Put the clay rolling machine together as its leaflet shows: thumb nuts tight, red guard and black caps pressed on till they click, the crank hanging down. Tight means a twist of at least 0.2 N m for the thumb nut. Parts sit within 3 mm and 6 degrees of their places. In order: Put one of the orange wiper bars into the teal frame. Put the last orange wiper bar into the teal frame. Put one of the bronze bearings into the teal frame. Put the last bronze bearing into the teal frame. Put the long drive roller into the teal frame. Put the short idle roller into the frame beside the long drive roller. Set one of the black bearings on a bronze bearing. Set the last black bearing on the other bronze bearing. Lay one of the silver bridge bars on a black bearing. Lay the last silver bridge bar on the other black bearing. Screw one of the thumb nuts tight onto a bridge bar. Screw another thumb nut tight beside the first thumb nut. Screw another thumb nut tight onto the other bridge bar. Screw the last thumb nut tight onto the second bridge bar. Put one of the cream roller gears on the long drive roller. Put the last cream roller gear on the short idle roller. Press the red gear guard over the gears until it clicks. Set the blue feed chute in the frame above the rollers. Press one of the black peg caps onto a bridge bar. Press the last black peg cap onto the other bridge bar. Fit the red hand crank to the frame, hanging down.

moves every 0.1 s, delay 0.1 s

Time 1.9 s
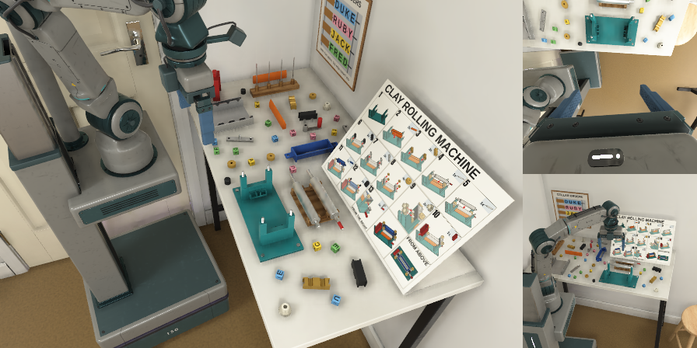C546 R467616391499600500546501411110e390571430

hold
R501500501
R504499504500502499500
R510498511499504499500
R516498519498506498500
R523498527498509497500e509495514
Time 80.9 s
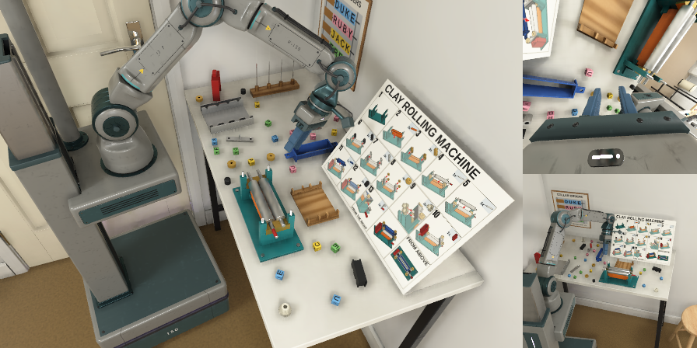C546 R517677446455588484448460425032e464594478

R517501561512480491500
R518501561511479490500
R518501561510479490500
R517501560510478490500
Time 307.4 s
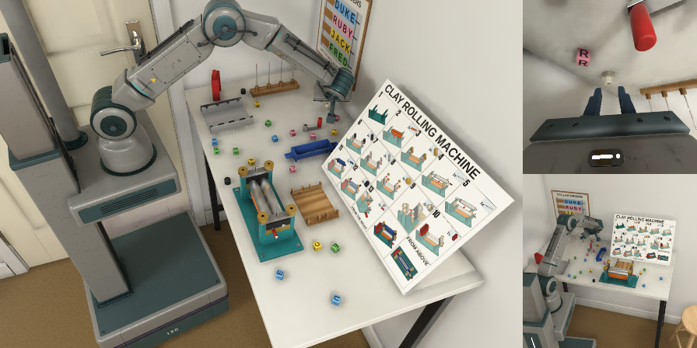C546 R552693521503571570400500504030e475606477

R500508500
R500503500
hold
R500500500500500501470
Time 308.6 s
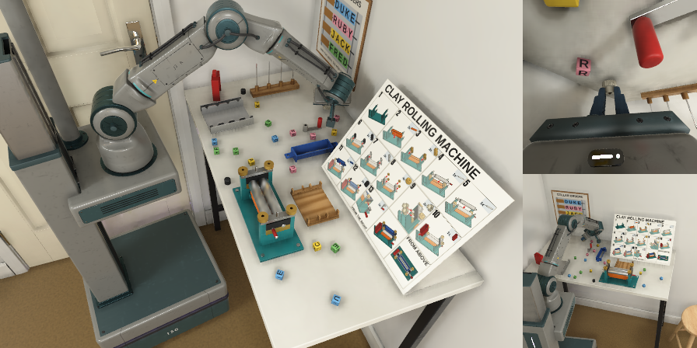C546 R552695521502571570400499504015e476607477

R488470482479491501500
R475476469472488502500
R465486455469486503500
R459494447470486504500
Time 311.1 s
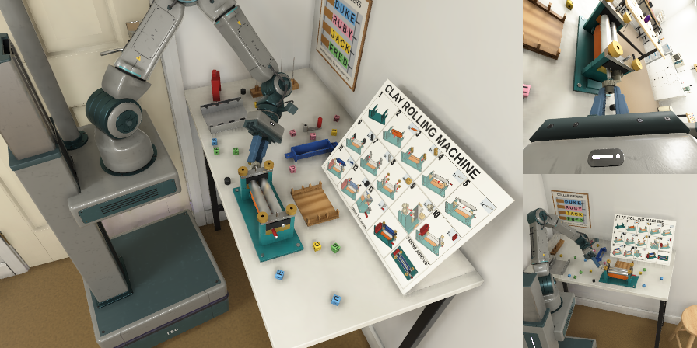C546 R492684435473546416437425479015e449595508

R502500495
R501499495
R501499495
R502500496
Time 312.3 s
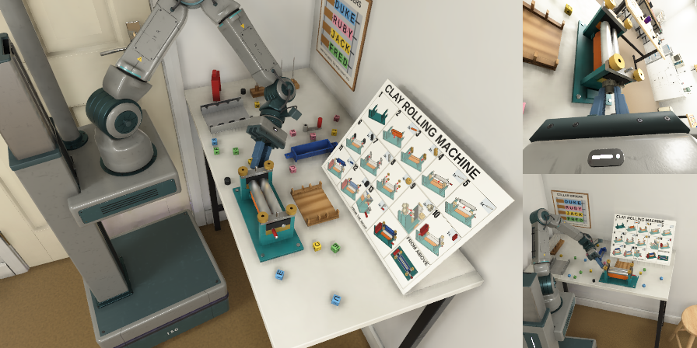C546 R494684429473546416437425479015e452596506

hold
hold
R500500500500499500514
R500500500500500500507
R500500500500500500500
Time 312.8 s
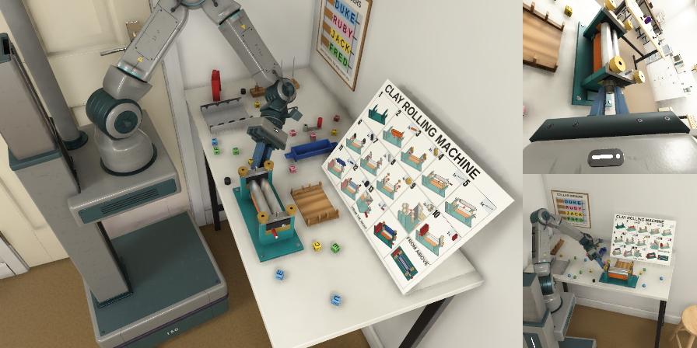C546 R494684428473546416437425479019e452596506

hold
R501498503
R503495509
R504493513
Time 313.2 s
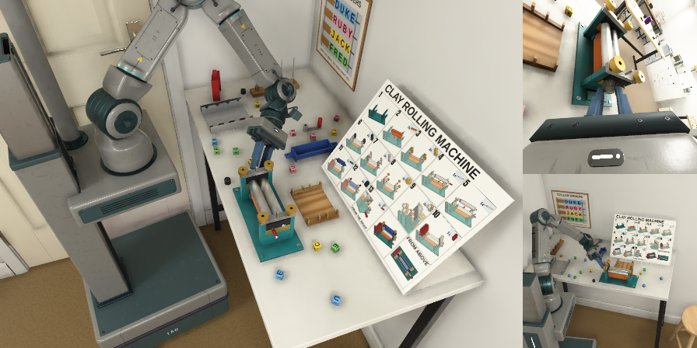C546 R494683429473546416437425479022e452596506

R503494511
R502496507
hold
hold
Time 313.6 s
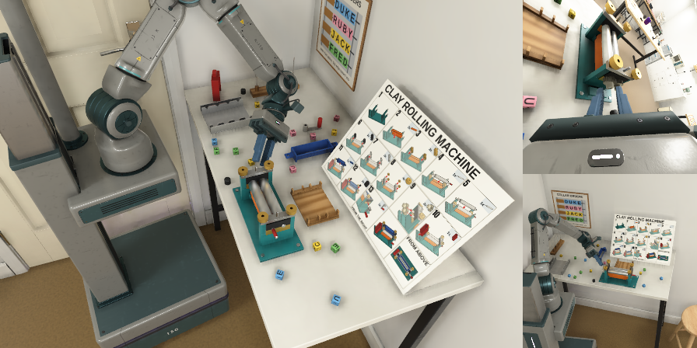C546 R496681433473546416437425479022e450595506

R500500500500501500500
hold
hold
R495499512504498501540
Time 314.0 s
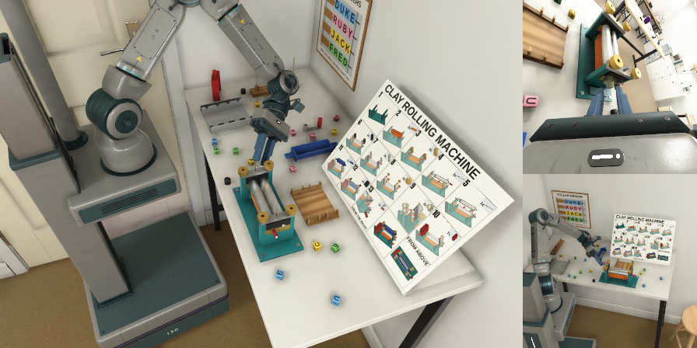C546 R496681433472546416437425480022e451595506

R490498525509496503540
R485495540514495504540
R482494550518493505524
R480494556519491505500
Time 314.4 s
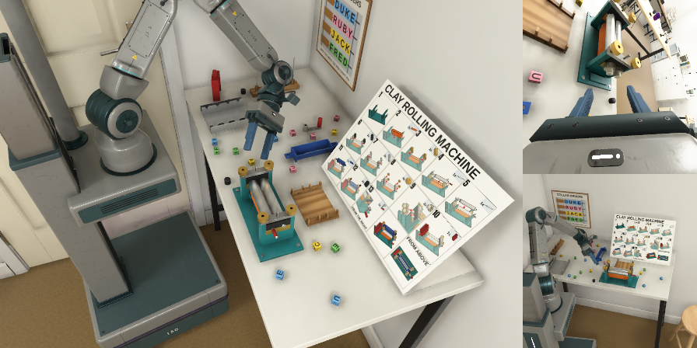C546 R492680443475555421441426468062e443588504

R479494558519491505500
R479493558520491505500
R480493558520490504500
R480493559519489503500
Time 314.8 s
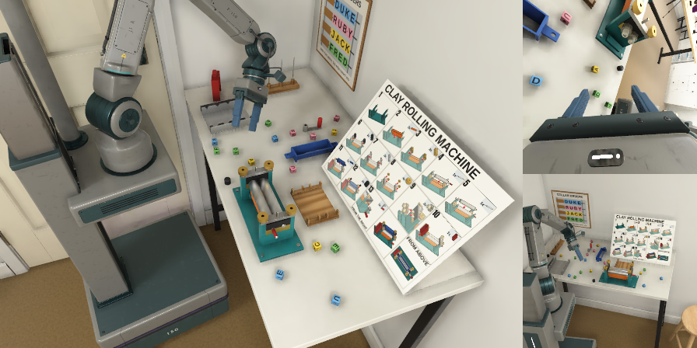C546 R483677467480574436452435440078e429577495

R480493560519488503500
R479492559519488502500
R479492559519488501500
R480492560519487500500
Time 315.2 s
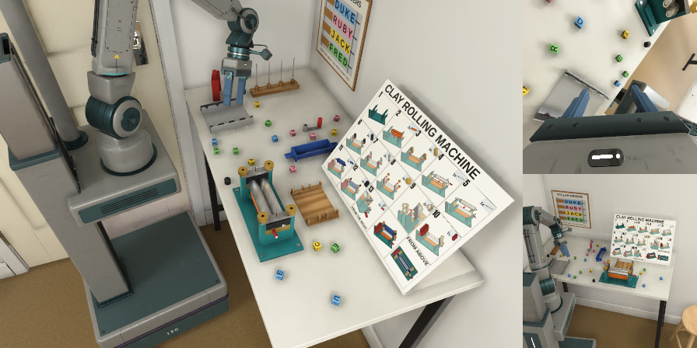C546 R474674492486589456467454418078e419571486

R480492560519486499500
R480492560518486498500
R480491559518487498500
R482492557517487497500
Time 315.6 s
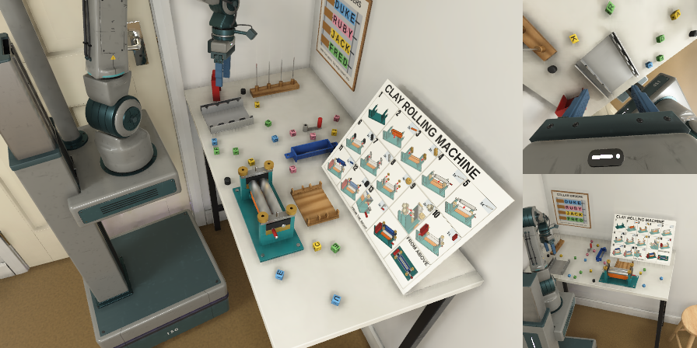C546 R465671518494598479485478404078e412568481

R484494550515488497500
R489502533510492498500
R496509515
R499508504
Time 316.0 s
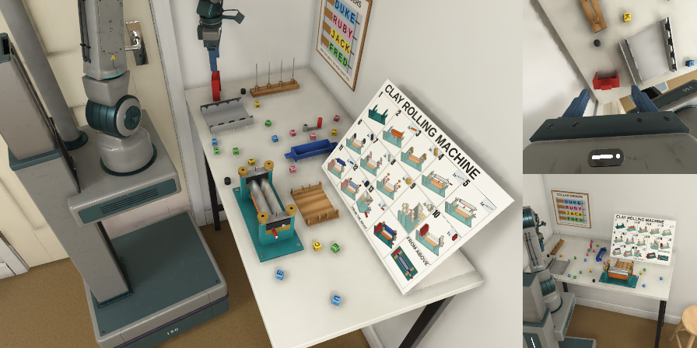C546 R458669538500600498501498400078e410568480

R500503501
hold
hold
hold
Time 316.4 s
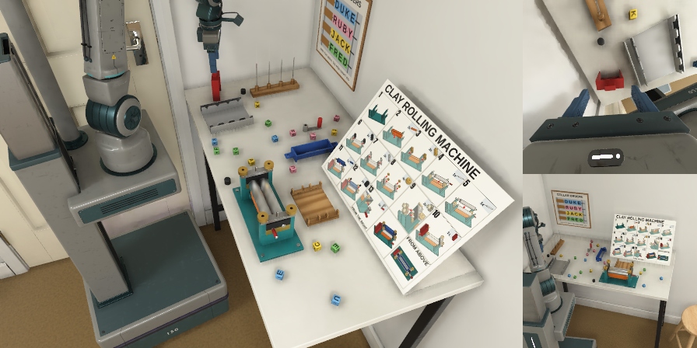C546 R458671539500600499502499400078e410568481

hold
hold
R501500500
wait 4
R500500500500499499500
hold
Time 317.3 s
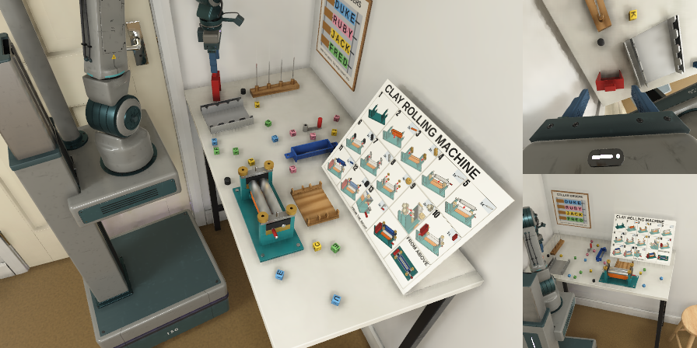C546 R459671539500600499501499400078e410568481

hold
hold
R498507500
R496515500
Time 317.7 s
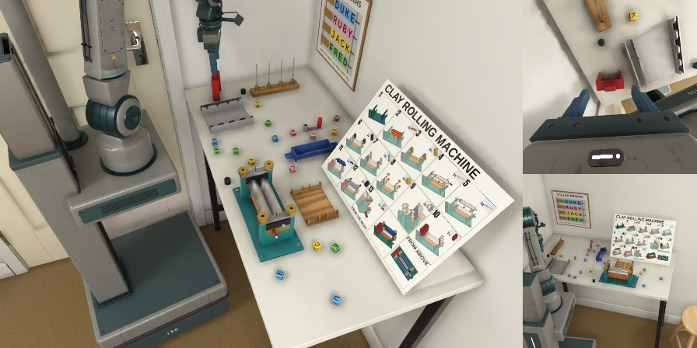C546 R459671539501600499502499400078e410568481

R496520500500500501500
R497521500
R499521500
R499519500
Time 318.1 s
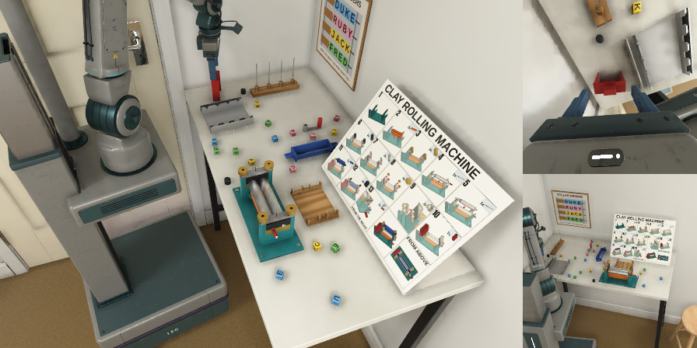C546 R457679539500600499502499400078e411569484

R500516500
R500511500
R500506500
R500503500
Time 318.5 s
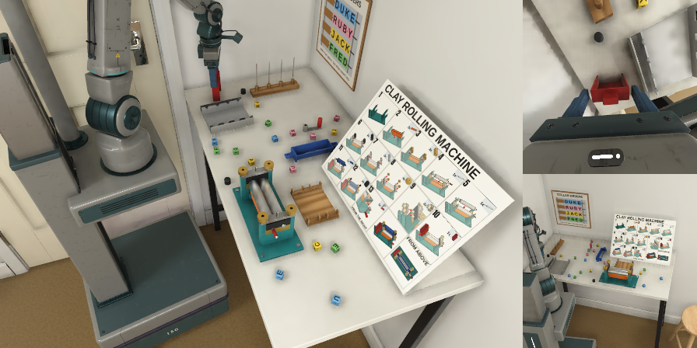C546 R457686539500600499502499400078e413570488

hold
hold
R500499499501500500460
R500499499501500500460
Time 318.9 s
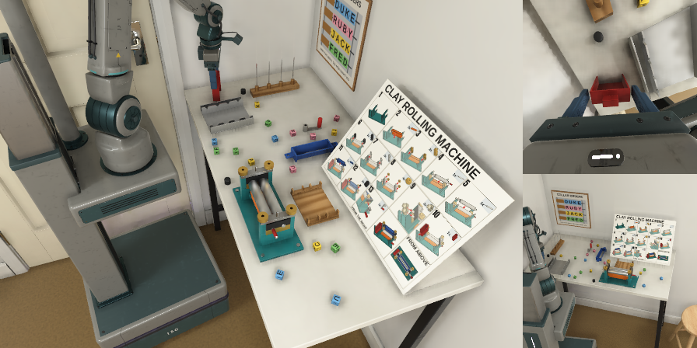C546 R457687539500600499502499400078e414571489

R500500500500500500460
R500500501500500500490
R500500500500500500490
R500500499500500500490
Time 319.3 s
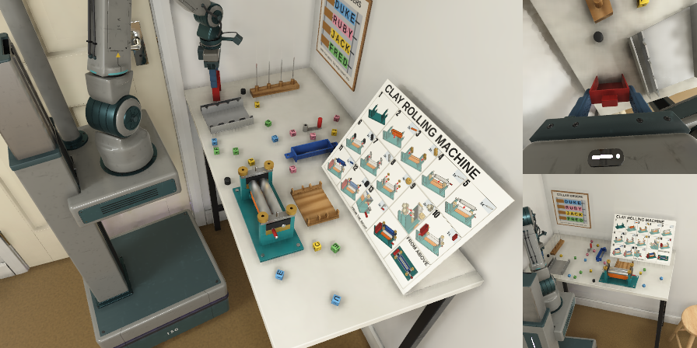C546 R457686539500600500502500400063e413570489

hold
hold
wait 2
R500491500
R501480498500501500500
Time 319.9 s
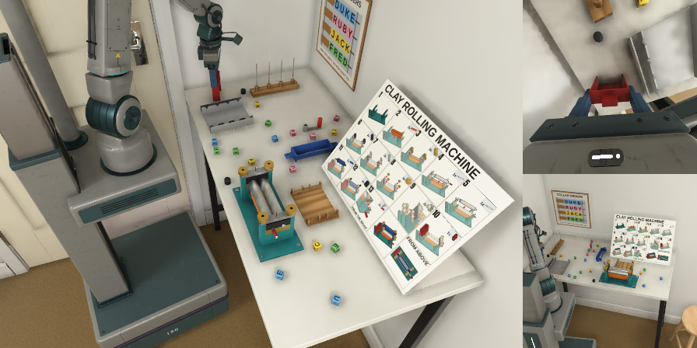C546 R457686539500600500502500400063e413570488

R502468493500505500500
R504460488500510500500
R506454481500516500500
R508454472500520500500
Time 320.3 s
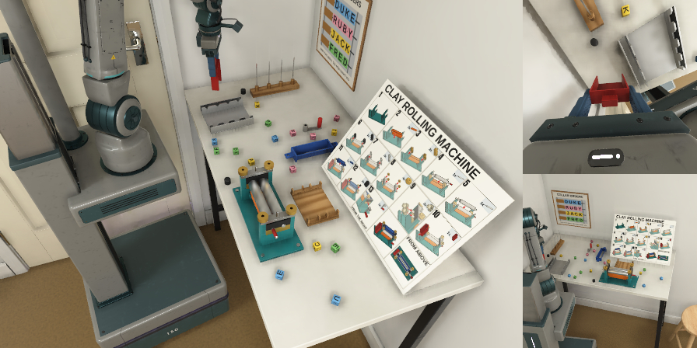C546 R458672535500600500492500400063e410568480

R512462460500520500500
R515474452500519500500
R517484446499518501500
R517491444499516501500
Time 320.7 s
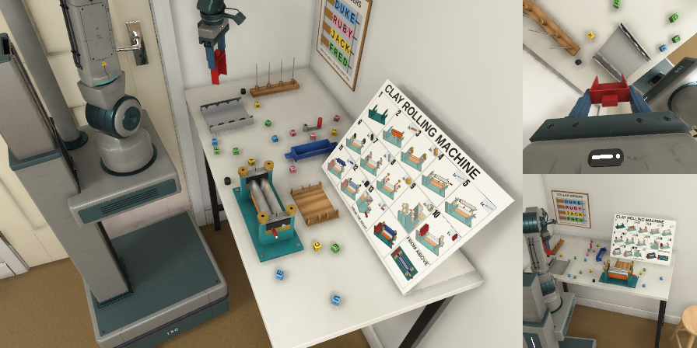C546 R464657518500600501463501407063e404565464

R517496443499514500500
R517499443499514500500
R517500442499515500500e494502483
R518500443500516500500
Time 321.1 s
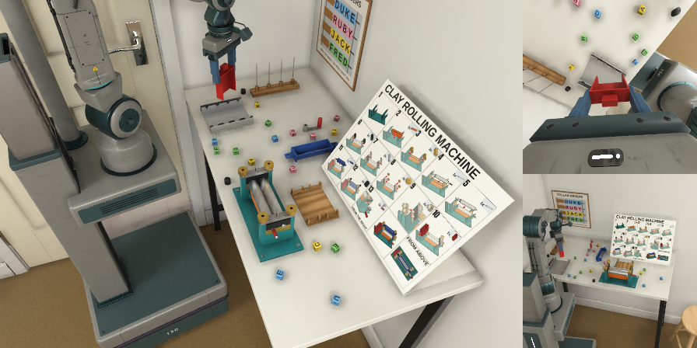C546 R471655493499600500443500418063e400565454

R517500443500516500500
R517500443499516500500
R518500443499516499500
R518500443499516499500
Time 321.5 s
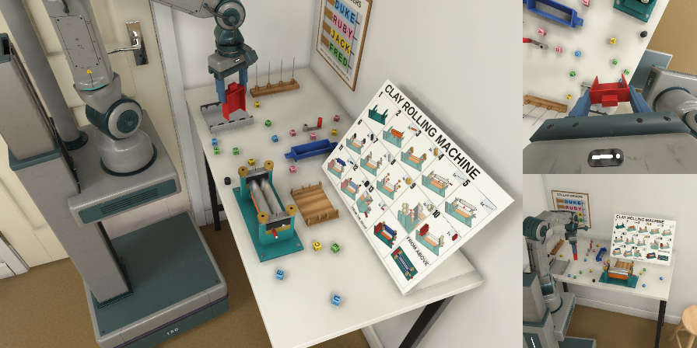C546 R478656469499600500425499434063e398566450

R518500443499516500500
R518501443499516500500
R518500444499516500500
R517501447499515500500
